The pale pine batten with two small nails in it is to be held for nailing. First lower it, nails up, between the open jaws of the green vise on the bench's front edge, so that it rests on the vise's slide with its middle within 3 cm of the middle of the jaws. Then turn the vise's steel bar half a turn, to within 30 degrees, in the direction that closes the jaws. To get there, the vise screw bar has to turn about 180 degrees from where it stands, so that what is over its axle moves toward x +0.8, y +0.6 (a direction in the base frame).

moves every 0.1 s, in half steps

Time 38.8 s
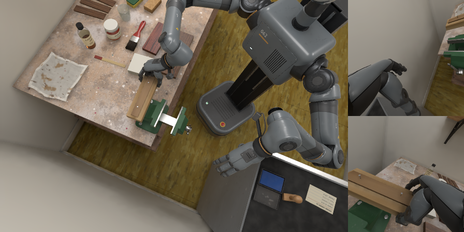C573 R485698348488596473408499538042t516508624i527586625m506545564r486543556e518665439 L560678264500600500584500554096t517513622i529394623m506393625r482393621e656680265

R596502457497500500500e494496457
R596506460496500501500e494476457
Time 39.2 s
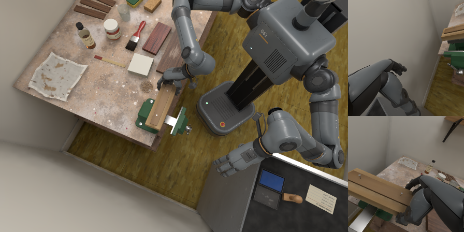C573 R503699340487595471408499539042t516508624i527586625m506545564r486543556e517661430 L560678264500600500584500554096t517513622i529394623m506393625r482393621e656680265

R552510477e499470466
R536510486e500482479 Le500500500
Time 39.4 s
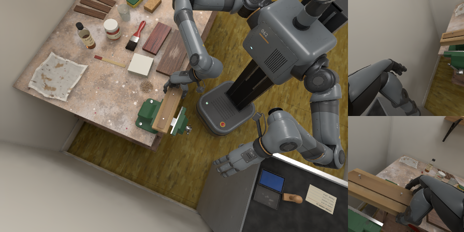C573 R511701336487595472408499539042t516508624i527586625m506545564r486543556e517657426 L560678264500600500584500554096t517513622i529394623m506393625r482393621e656679265

R520504493497500500500e500490492
Re500500497
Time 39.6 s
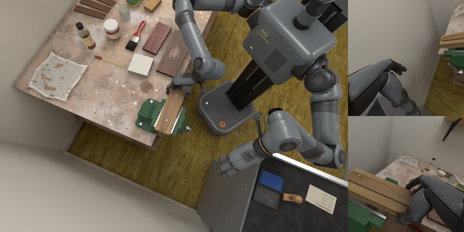C573 R513702335487595471408499539042t516508624i527586625m506545564r486543556e517656424 L560678264500600500584500554096t517513622i529394623m506393625r482393621e656680265

hold
R501500501
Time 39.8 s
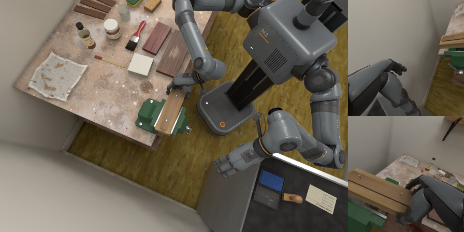C573 R513702335487595471408499539042t516508624i527586625m506545564r486543556e517656424 L560678264500600500584500554096t517513622i529394623m506393625r482393621e656679265

hold
R500502500497500500500
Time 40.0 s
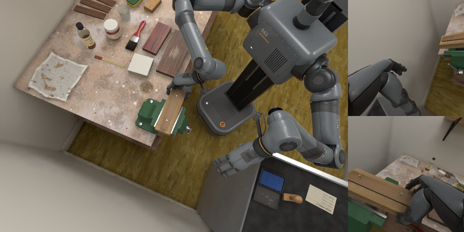C573 R514702335487595471408500539042t516508624i527586625m506545564r486543556e517656424 L560678264500600500584500554096t517513622i529394623m506393625r482393621e656679265

R499508496496502498500
R499516496497504497500
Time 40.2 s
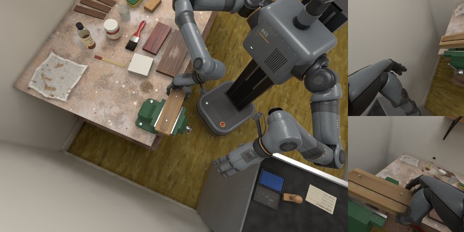C573 R513703335488595470408500539042t516508624i527586625m506545564r486543556e517657424 L560678264500600500584500554096t517513622i529394623m506393625r482393621e656679265

R500522497499504499500
R500524497
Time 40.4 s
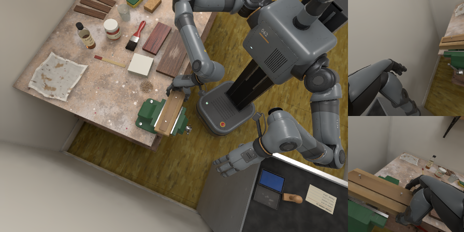C573 R513706334488595470409502541042t516508624i527586625m506545564r486543556e517658423 L560678264500600500584500554096t517513622i529394623m506393625r482393621e656679265

R500524500499502501500
R500526500
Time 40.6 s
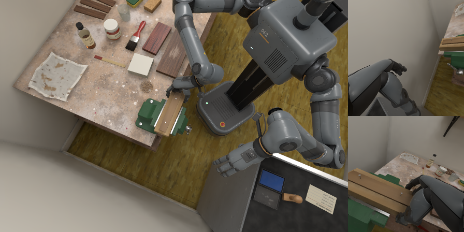C573 R513709334488595470409501541042t516508624i527586625m506545564r486543556e517659423 L560678264500600500584500554096t517513622i529394623m506393625r482393621e656679265

R500532500
R500536497
